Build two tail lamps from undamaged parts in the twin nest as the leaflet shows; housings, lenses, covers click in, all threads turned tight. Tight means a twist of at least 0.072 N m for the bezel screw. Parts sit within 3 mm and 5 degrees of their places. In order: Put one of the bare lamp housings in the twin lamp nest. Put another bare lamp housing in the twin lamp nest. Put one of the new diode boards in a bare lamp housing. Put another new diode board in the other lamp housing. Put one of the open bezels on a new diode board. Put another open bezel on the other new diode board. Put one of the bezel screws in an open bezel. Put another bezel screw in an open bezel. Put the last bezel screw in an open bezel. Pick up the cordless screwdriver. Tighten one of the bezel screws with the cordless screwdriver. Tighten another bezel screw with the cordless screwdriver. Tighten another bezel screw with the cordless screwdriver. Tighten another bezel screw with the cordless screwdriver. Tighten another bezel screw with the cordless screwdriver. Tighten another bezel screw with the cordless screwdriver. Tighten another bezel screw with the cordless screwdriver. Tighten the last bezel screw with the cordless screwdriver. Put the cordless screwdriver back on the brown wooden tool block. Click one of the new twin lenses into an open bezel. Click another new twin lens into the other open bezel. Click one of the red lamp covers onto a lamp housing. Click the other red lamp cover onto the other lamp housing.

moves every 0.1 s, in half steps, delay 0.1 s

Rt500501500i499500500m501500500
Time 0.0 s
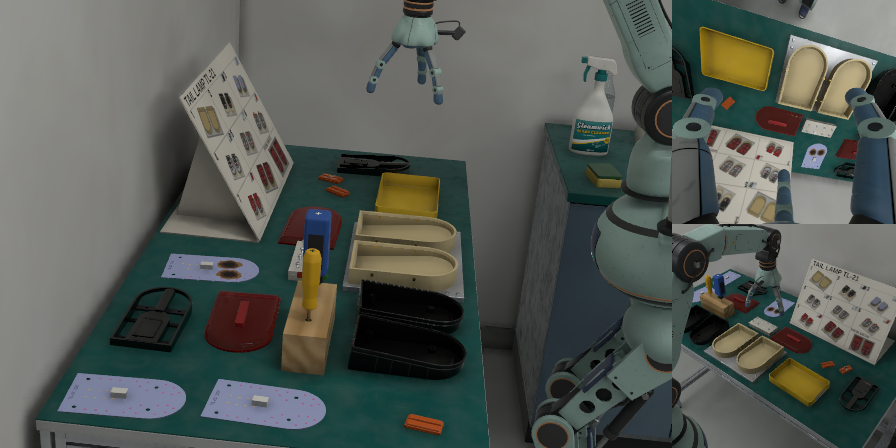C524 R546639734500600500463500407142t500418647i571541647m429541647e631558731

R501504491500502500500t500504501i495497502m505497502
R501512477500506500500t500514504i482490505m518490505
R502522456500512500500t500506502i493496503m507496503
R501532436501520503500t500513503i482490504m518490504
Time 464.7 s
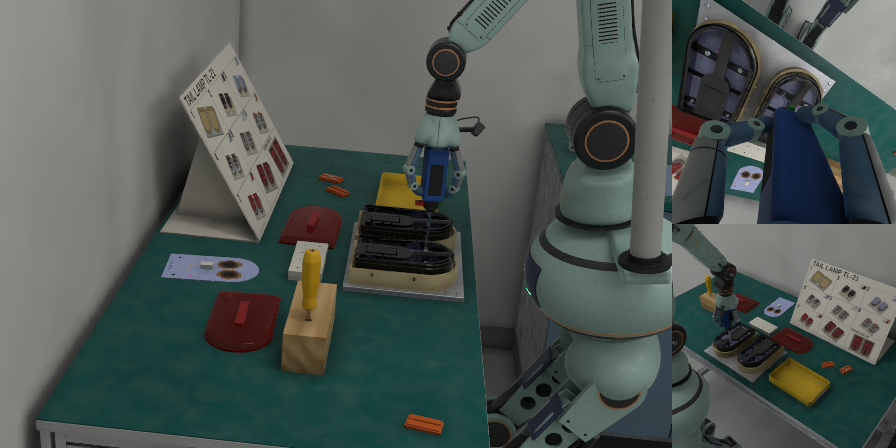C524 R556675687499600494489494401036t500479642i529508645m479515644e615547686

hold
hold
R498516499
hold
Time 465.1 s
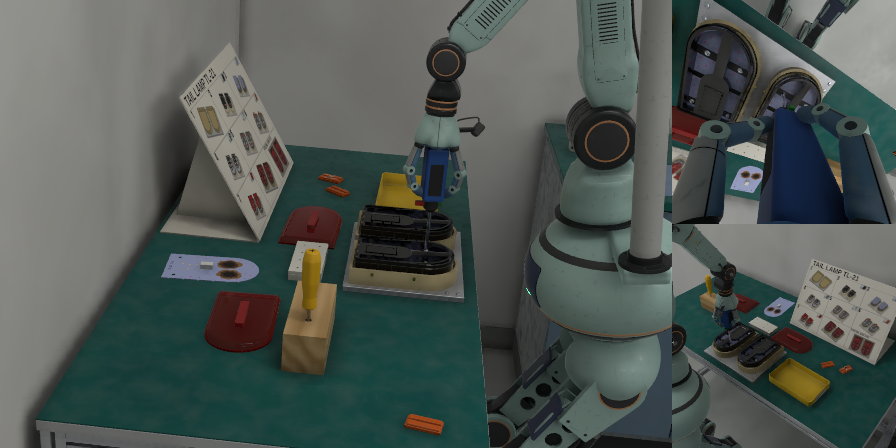C524 R556675687499600494489494401036t500479642i529508645m478515644e615548686

R501516498
R501518498
hold
hold
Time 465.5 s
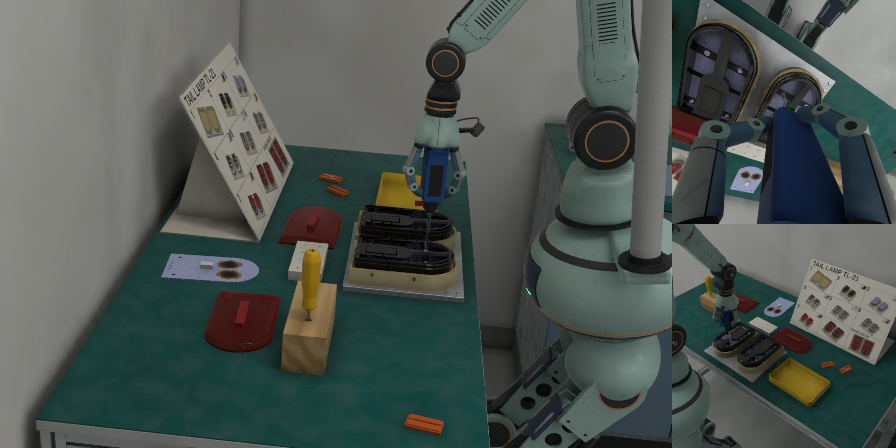C524 R556675687499600494489494401036t500479642i529508645m478515644e614548686

hold
hold
hold
hold
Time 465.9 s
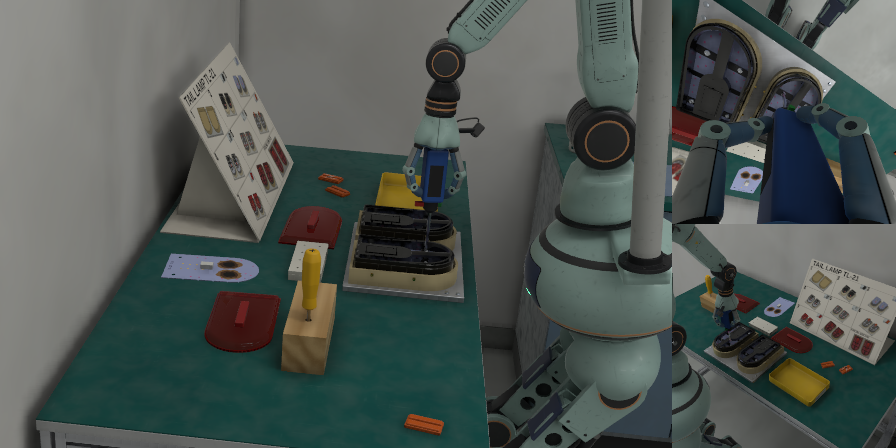C524 R556675687499600494489494401036t500479642i529508645m478515644e614548687

R501518498
hold
hold
hold
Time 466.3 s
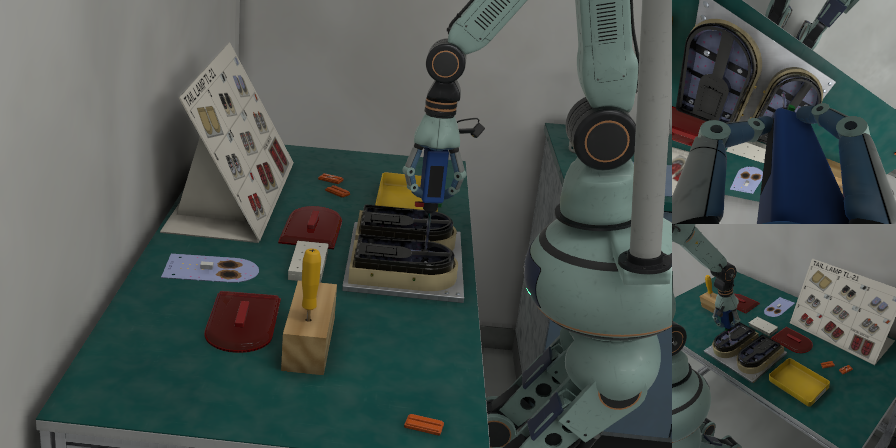C524 R556675687499600494489494401036t500479642i529508645m478515644e614548687

hold
hold
hold
R499518497
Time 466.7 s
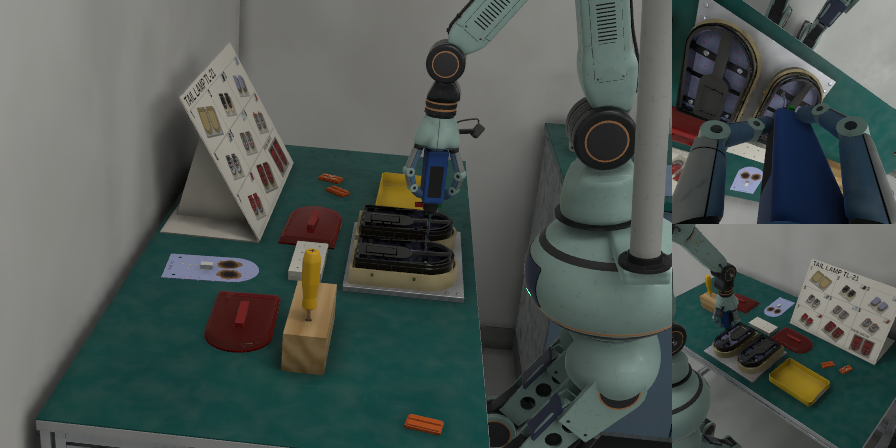C524 R556676687499600494489494401036t500479642i529508645m478515644e614548686

R499516497
R501510498
R501506498
R501504498
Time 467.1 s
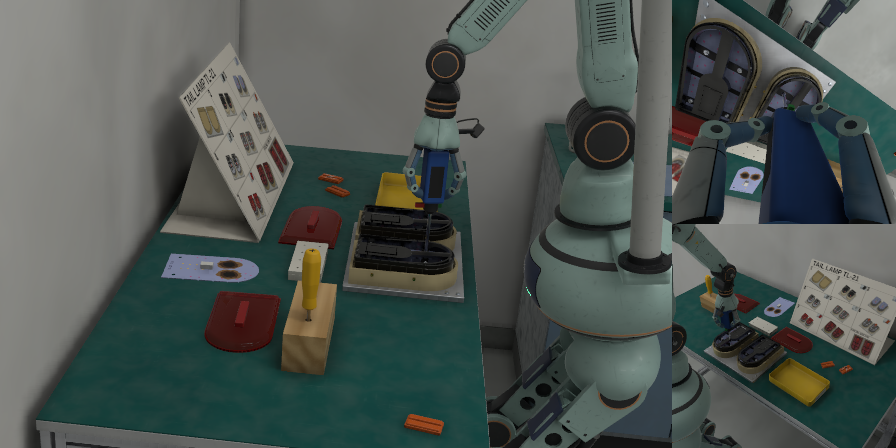C524 R556675687499600494490494401036t500479642i530506645m480517644e614548687

R500500500
Ri455487472m533474473
hold
R503502499m532472472
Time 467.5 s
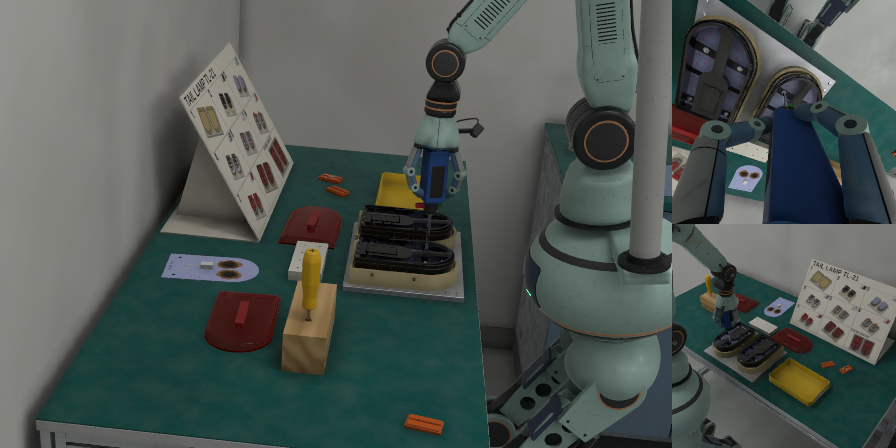C524 R556675687498600493491493401036t500480642i530505645m480518644e615548686

hold
hold
R500500500501492498500
R500500500501482498500
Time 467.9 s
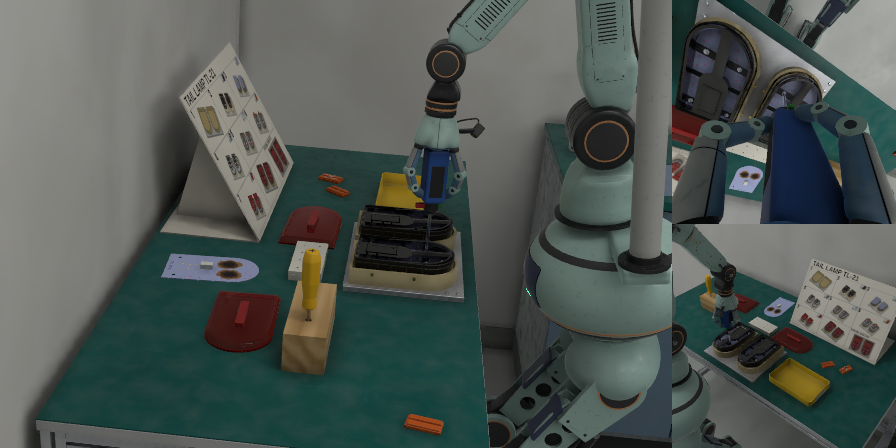C524 R556675687499600494493494400036t500479643i530506645m480517644e614548686

R498500499498482499500
R498500499498486499500
R500500500500490500500
hold
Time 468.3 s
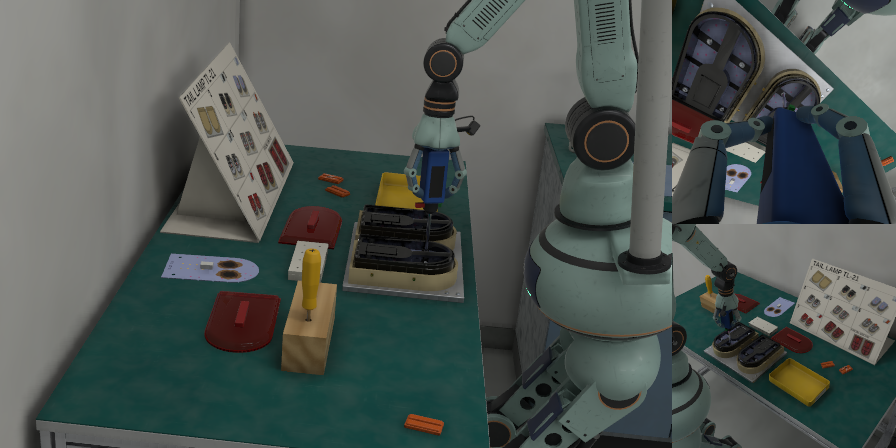C524 R556675687501600494504494400035t500479643i528508645m478514645e614548687

R501498498500498500500
R500498500500496500500m537477472
hold
R500498500499498502500
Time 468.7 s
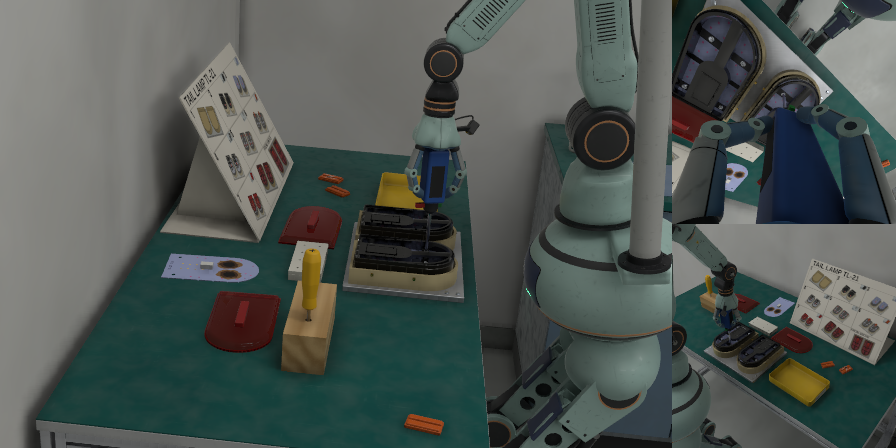C524 R556675687501600494507494400035t500479643i528508645m477514645e614548686

hold
Ri458483471m537478471
hold
hold
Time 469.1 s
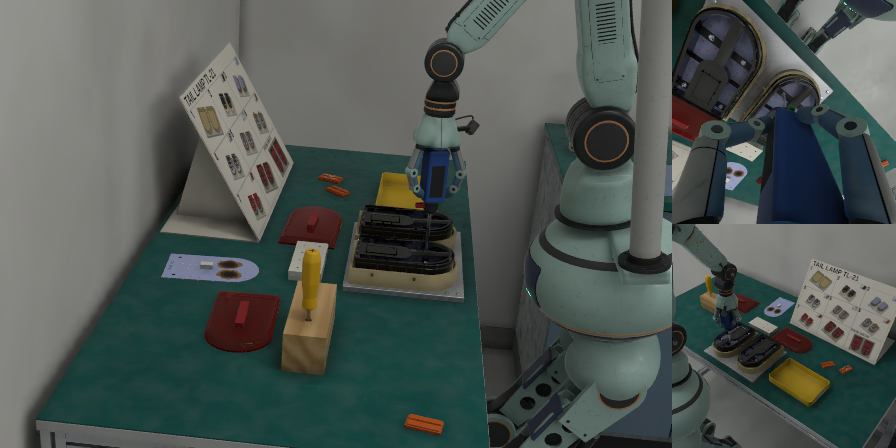C524 R556675687500600494507494400035t500479643i528508645m478515645e614548686

R500488500
R499478497
R499466487500504500500
R498458475500508500500
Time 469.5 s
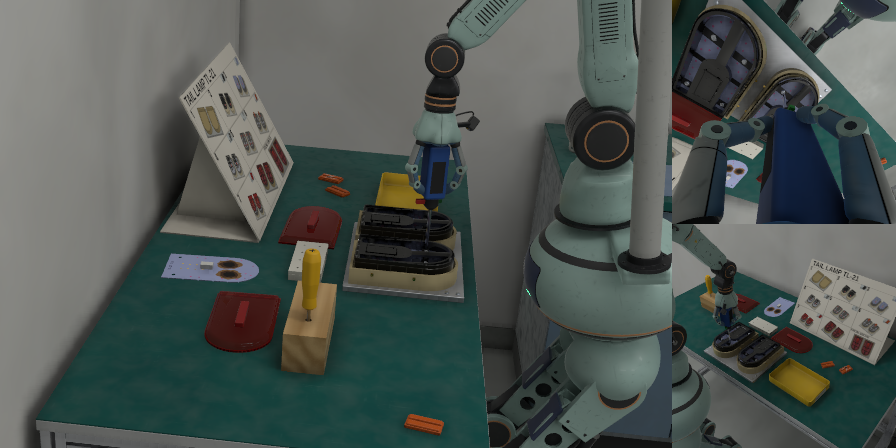C524 R555671685500600494506494400035t500479643i528508645m478515645e618547686

R497468457500514500500m537478471
R496484447498520499500
R495502446498520499500
R495512453498516499500
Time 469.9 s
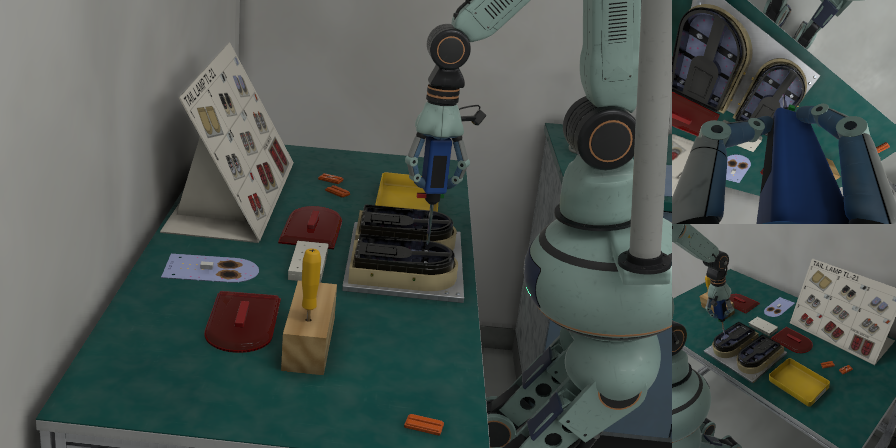C524 R555667675499600494493494400035t500479643i529508645m478515645e620547686

R499516473
R498514492
R500508500i458483471m538479471
hold
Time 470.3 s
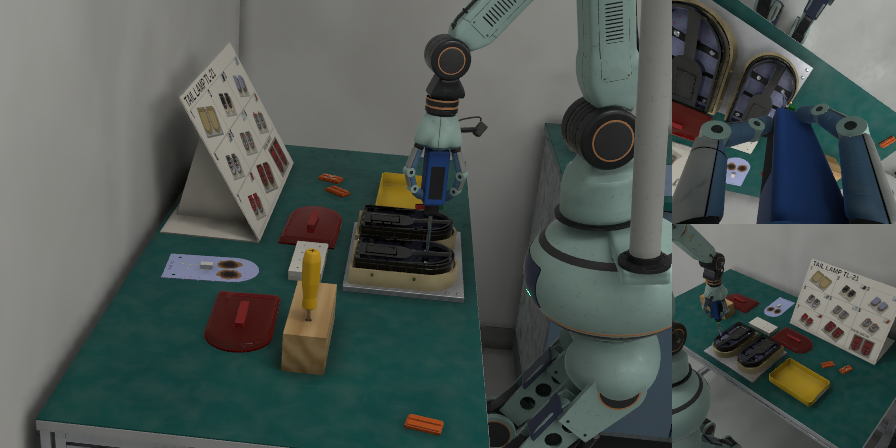C524 R554670672499600494490494401035t500479643i529508645m478515645e617547686

hold
R500500500500502500500
hold
R500498500
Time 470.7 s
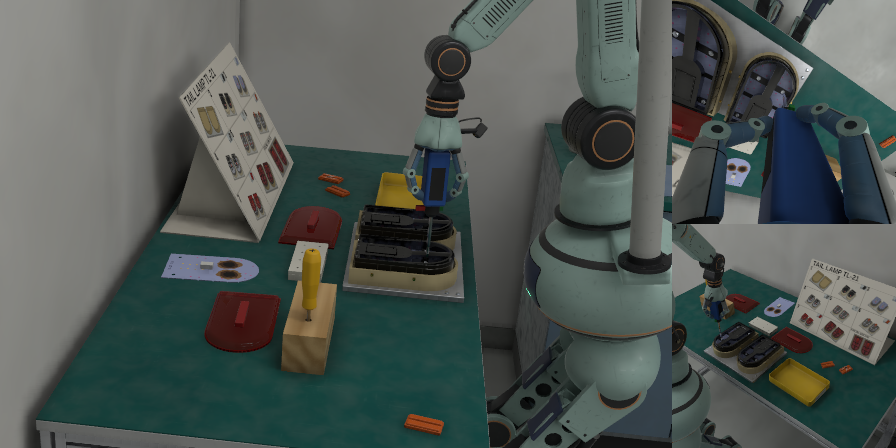C524 R554671672499600494489493401036t500479643i529507645m479516645e616547686

hold
hold
R500504500
R500508500502500501500
R500510500
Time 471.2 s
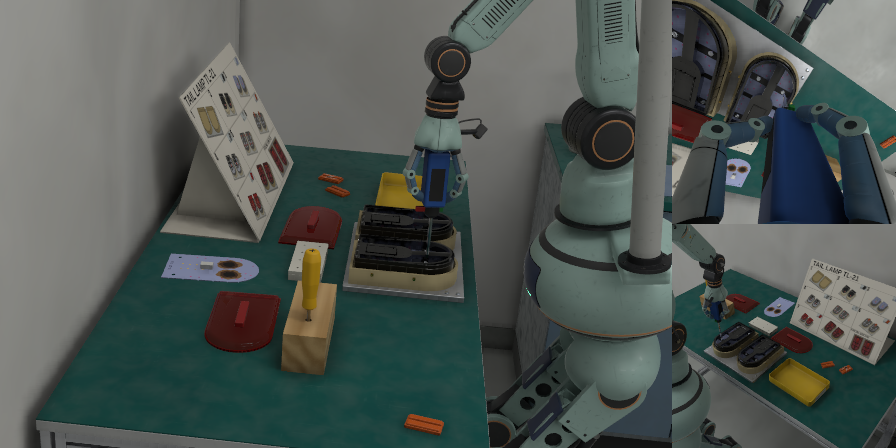C524 R554672672499600494489494401036t500479643i529507645m479516645e616547686

R502512501
R502510501
R499508502
R500512500
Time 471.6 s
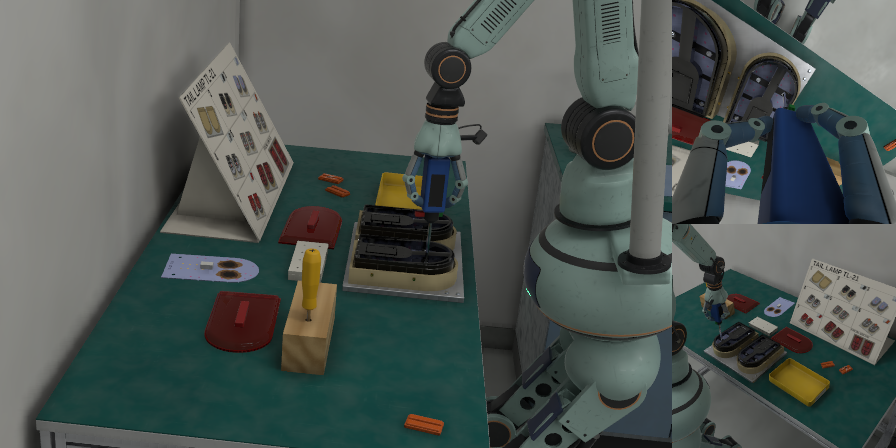C524 R554674672499600494489494401036t500479643i529507645m479516645e614548685

R500518500
R500518500
Ri457485472m534475473
hold
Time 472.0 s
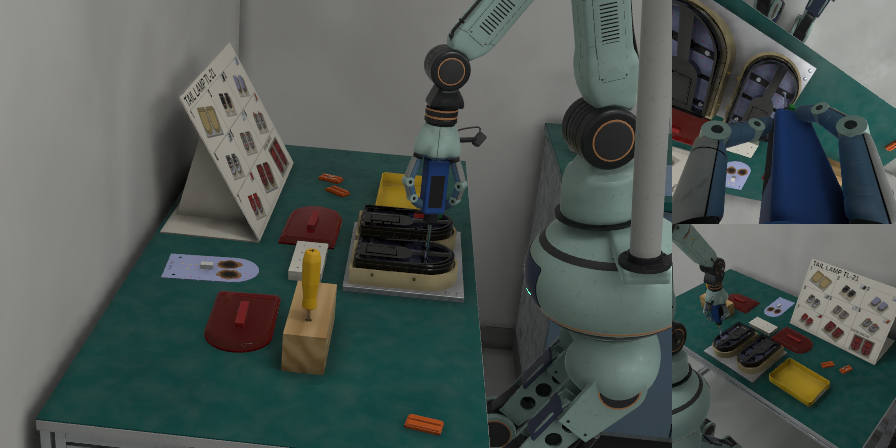C524 R554675672499600494489494401035t500480642i529506645m480517644e613548685

R501516498
hold
hold
R500516500
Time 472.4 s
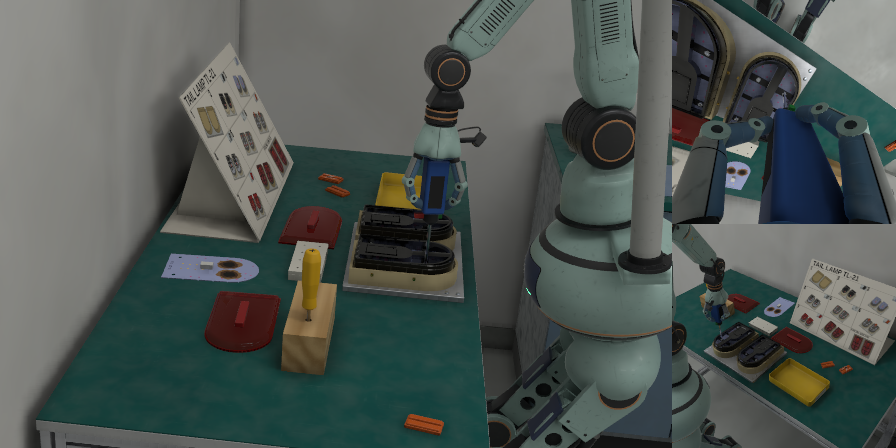C524 R554675672499600494489494401035t500480642i529506645m479516644e613548685

hold
hold
R501516498
hold
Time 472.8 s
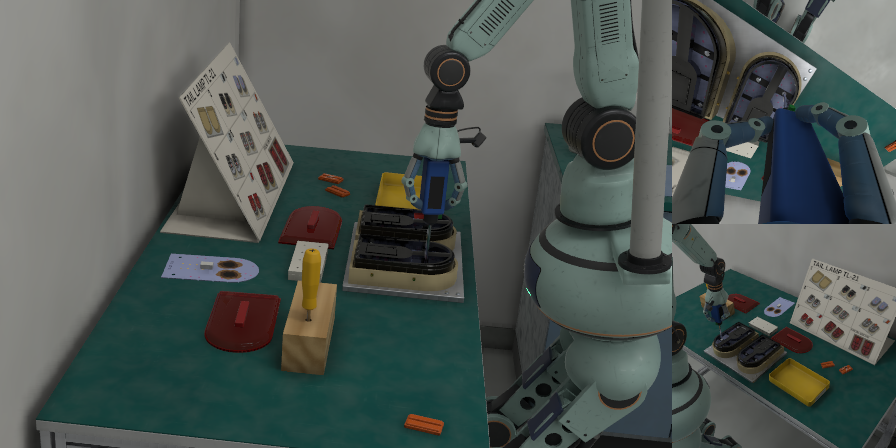C524 R554675672499600494489494401035t500480642i529506645m479516644e613548685

R500516500
hold
R501516498
hold
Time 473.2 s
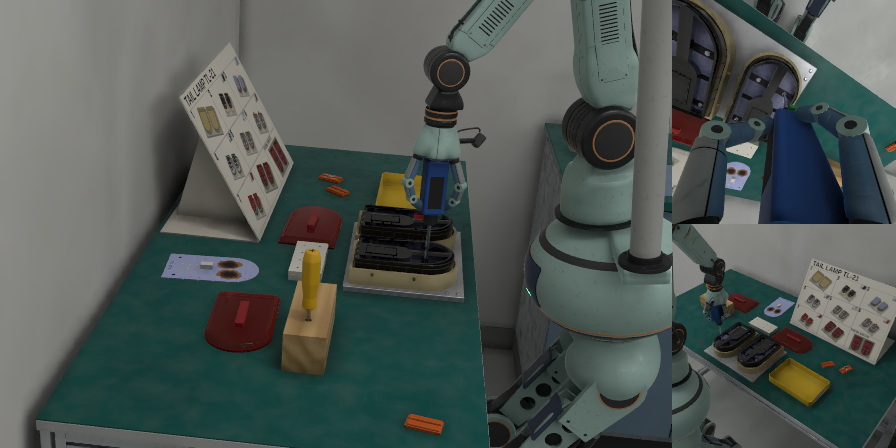C524 R554675672499600494489494401035t500480642i529506645m479516644e612548685

R501516498
hold
hold
R501516498
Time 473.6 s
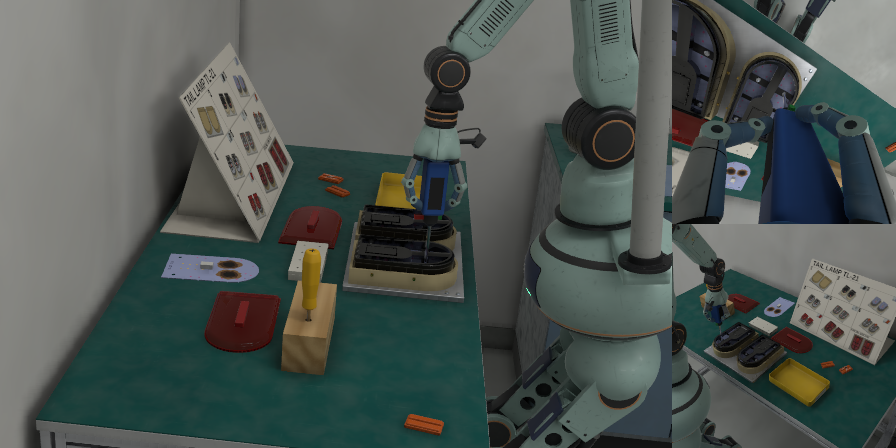C524 R554675672499600494489494401035t500480642i529506645m479516644e612548685

hold
R500516500
hold
R501516498
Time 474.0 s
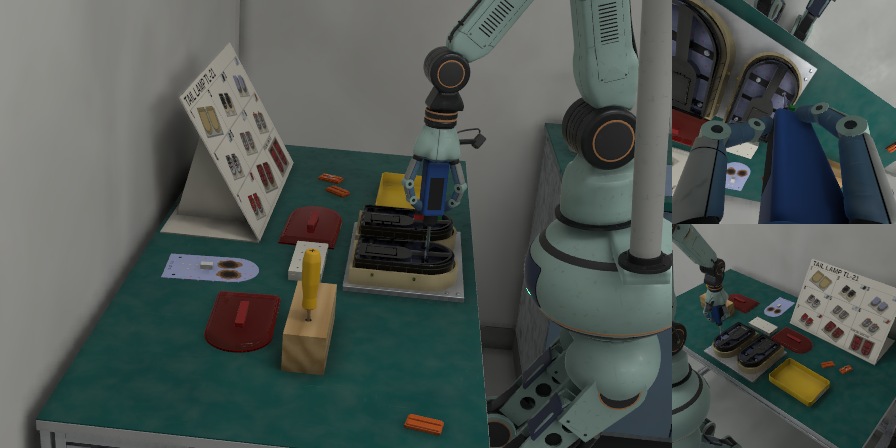C524 R554676672499600494489494401035t500480642i529506645m479516644e612548685

hold
R503510499
R503506499500500500500
R501502498
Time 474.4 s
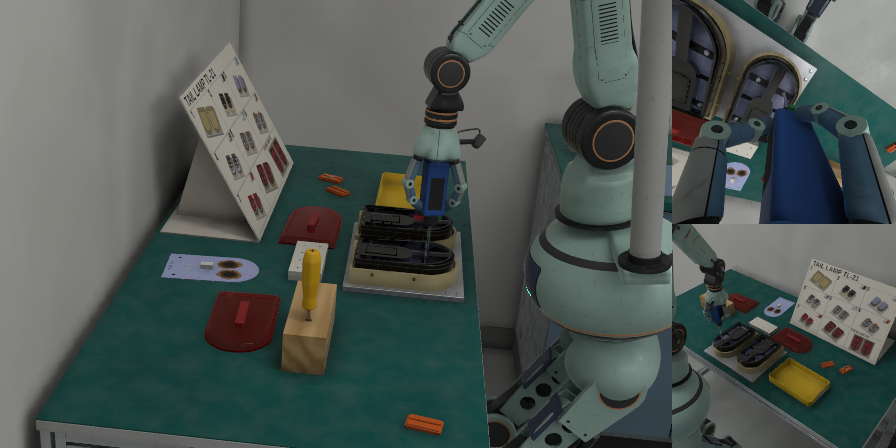C524 R554676672499600494490494401035t500480642i529506645m480517644e612548685

R501500498
hold
R503500499
Ri455488472m533473473
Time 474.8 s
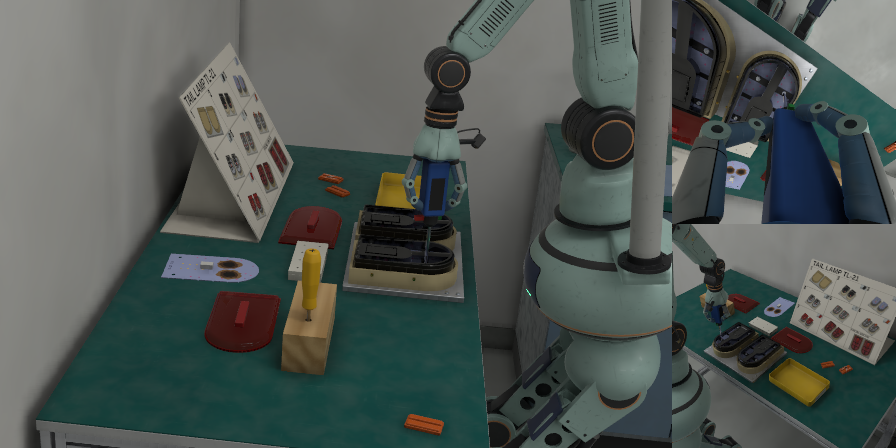C524 R554675672498600494491494401035t500480642i530505644m481518644e613548685

hold
R503500499501500498500
R502500501501488498500
R500500500500474500500
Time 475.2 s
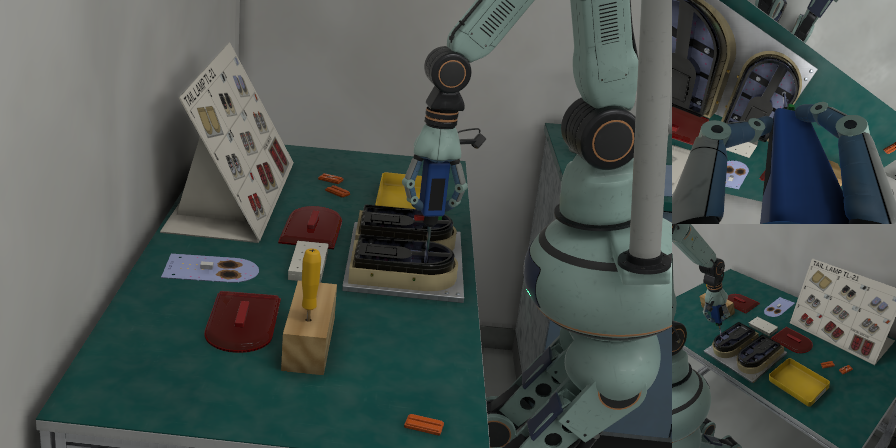C524 R554675672498600495495494400035t500480642i529506645m480517644e613548685

R500500500498470499500
R500500500500474500500
R498500499500484500500
R498498499500492500500i458484472m537477472
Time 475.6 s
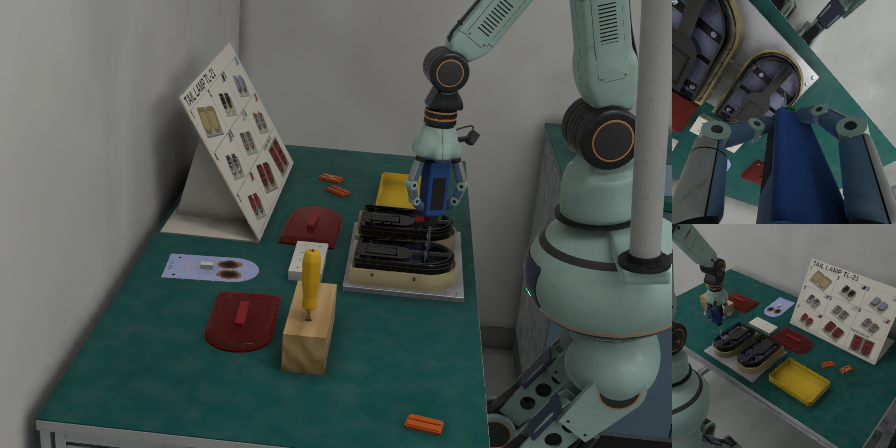C524 R554675672500600494513494401035t500479643i528508645m477514645e612548685

hold
R500498500500498500500
R500498500500496500500
R500496500
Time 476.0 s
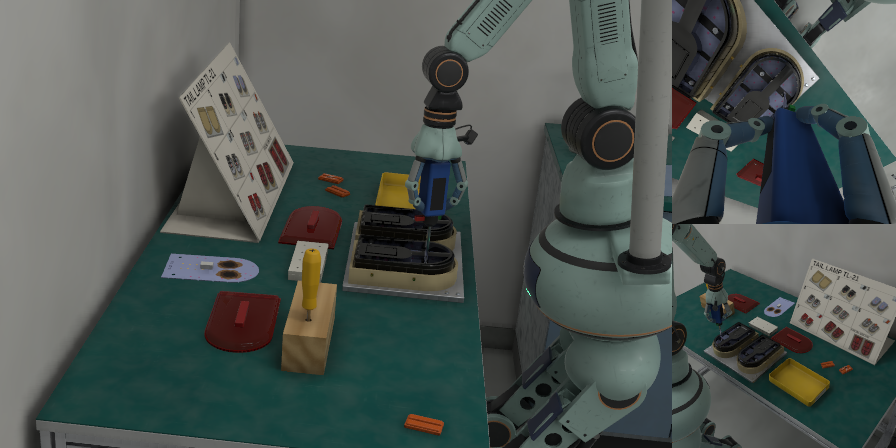C524 R554675672500600494516494401035t500479643i528508645m478515645e612548685

Ri459483472m537478471
R500498500
hold
hold
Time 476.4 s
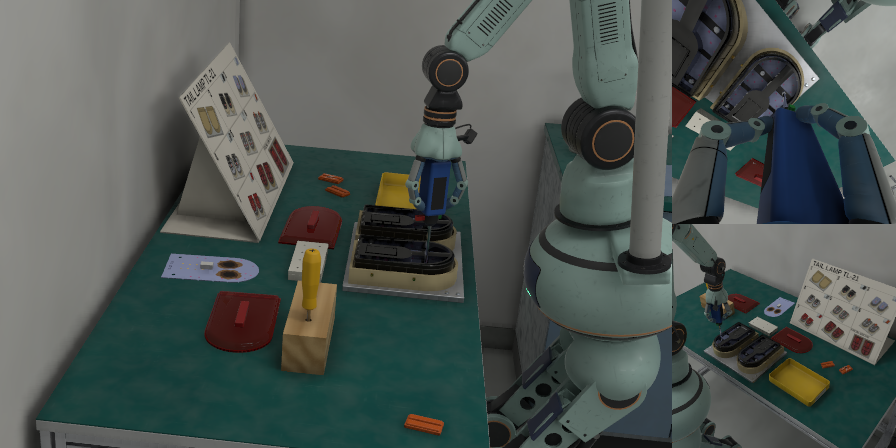C524 R554675672500600494516494402035t500479643i529507645m478515645e612548685

R500486500
R498472496m537478472
R484454485500504500500
R466446468500508500500
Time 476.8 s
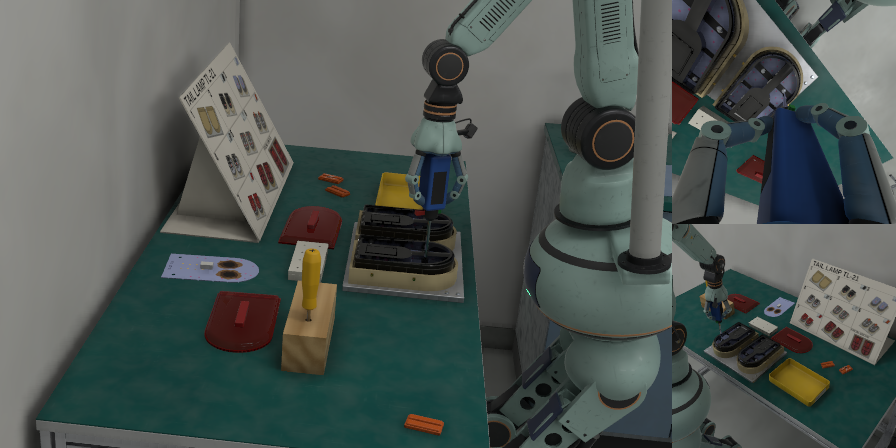C524 R552670670500600494515494401035t500479643i529507645m479516645e615547686

R444454451500514500500
R429470437498518499500
R421480431498520499500
R420486429500522500500
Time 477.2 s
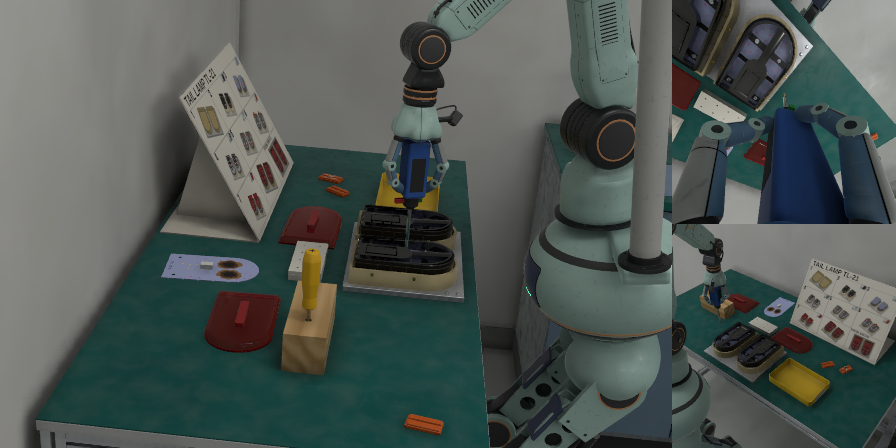C524 R538662658499600495503495400035t500479643i529506645m479516645e607549683

R420488429500522500500
R420490429499520502500
R420492429497520501500
R422494430497520501500
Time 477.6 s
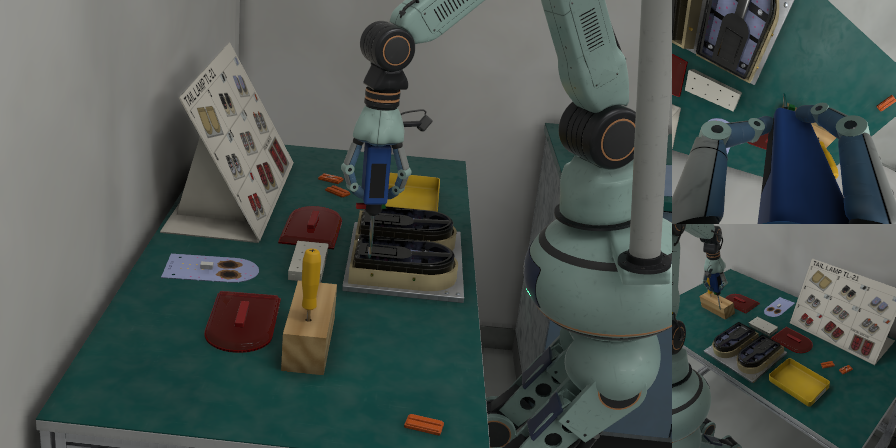C524 R521660642499600495487495401035t500479643i529506645m479516645e592556675

R421498431499520502500
R424506434499520502500
R438518445499518502500i458483472m537478471
R454526460498512503500
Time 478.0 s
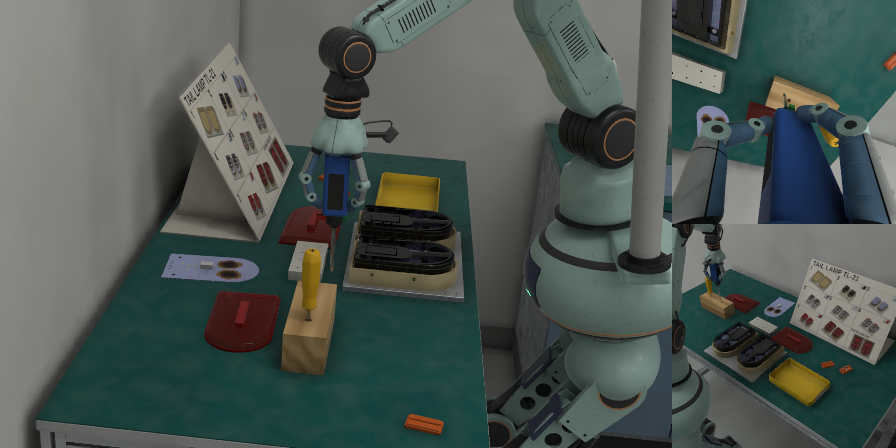C524 R505662628498600496472495404035t500479643i529506645m479516645e578565666

R477526480498506503500
R492520495
R500510500
R502504501
